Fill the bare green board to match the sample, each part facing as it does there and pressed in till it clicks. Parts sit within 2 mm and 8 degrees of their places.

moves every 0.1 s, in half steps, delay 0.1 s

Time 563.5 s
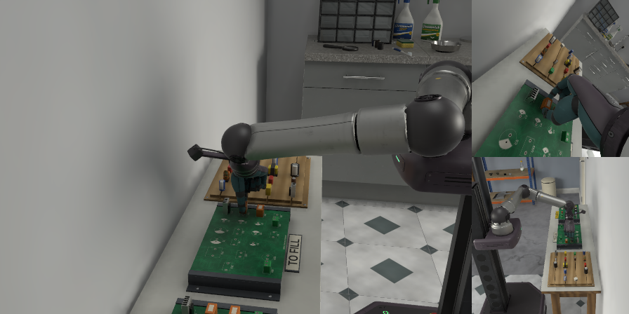C523 R503636501502600504516495599011t515528624i515564625m507545563r490542556l478542551e578564434

hold
R503508501
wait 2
Rt503523492i504479492r500501500
R503510501t504529489i505473489
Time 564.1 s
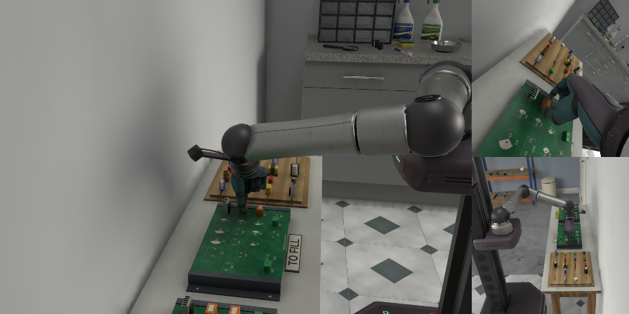C523 R503637501502600504516495599011t515528624i515564625m507545563r490542556l478542551e578564434

R503514501i504472488
R503516501t503529489
R504518500
R504520500
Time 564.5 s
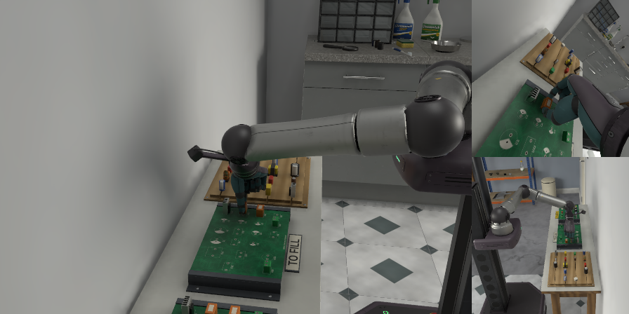C523 R503637501502600504516495599010t516529624i517564625m507545563r490543556l478542551e578564434

R504520500
R503520501i504471487r500500499
hold
hold
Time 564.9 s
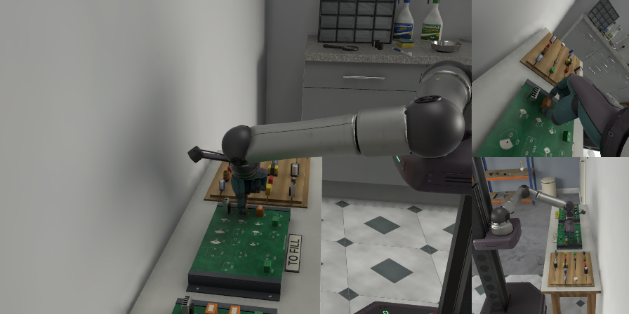C523 R503637501502600504516495599010t515529624i515564625m507545563r490543556l478542551e578565434

hold
Rt503532487i506468485
R504520500t504535485i507465483
R504522500t504535484i507465482
